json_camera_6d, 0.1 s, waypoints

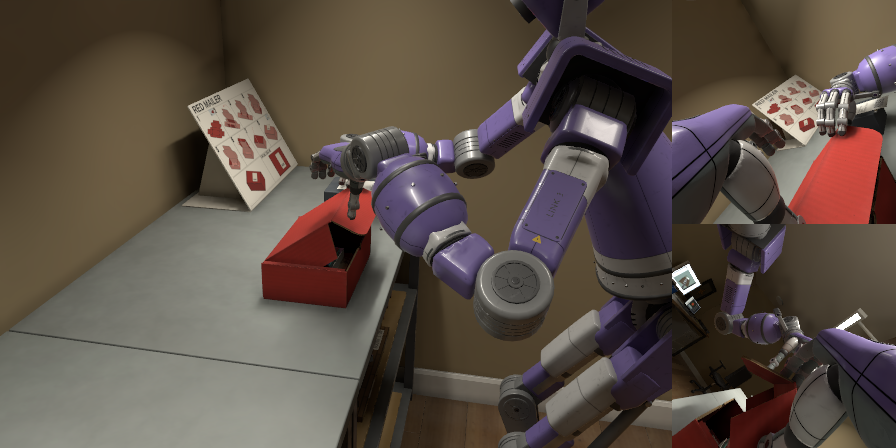R 30 -62 1334, -25 81 -54, 24 -48 -84, 64, tips 15 7 124, 21 87 125, 4 84 125, -12 80 122. L 7 -59 1165, -15 65 75, 40 73 -55, 90, tips 15 6 124, 21 -99 125, 4 -99 125, -13 -99 122. Base. Camera 1385, 0 -93 -37
{"right": {"position": [0.030, -0.062, 1.334], "rotation": [0.937, 0.341, 0.073, 0.242, -0.485, -0.841], "gripper": 0.064, "thumb": [0.015, 0.007, 0.124], "index": [0.021, 0.087, 0.125], "middle": [0.004, 0.084, 0.125], "ring": [-0.012, 0.080, 0.122]}, "left": {"position": [0.007, -0.059, 1.165], "rotation": [0.902, -0.221, 0.370, 0.405, 0.729, -0.552], "gripper": 0.090, "thumb": [0.015, 0.006, 0.124], "index": [0.021, -0.099, 0.125], "middle": [0.004, -0.099, 0.125], "ring": [-0.013, -0.099, 0.122]}, "base": [0.000, 0.000, 0.000]}

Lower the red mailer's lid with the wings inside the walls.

{"right": {"position": [0.030, -0.061, 1.334], "rotation": [0.939, 0.339, 0.066, 0.237, -0.492, -0.838], "gripper": 0.062, "thumb": [0.014, 0.008, 0.124], "index": [0.021, 0.085, 0.125], "middle": [0.004, 0.082, 0.125], "ring": [-0.012, 0.079, 0.122]}, "left": {"position": [0.014, -0.062, 1.178], "rotation": [0.758, -0.332, 0.561, 0.638, 0.551, -0.537], "gripper": 0.089, "thumb": [0.015, 0.006, 0.124], "index": [0.021, -0.098, 0.125], "middle": [0.004, -0.099, 0.125], "ring": [-0.013, -0.099, 0.122]}, "base": [0.000, 0.000, 0.000]}
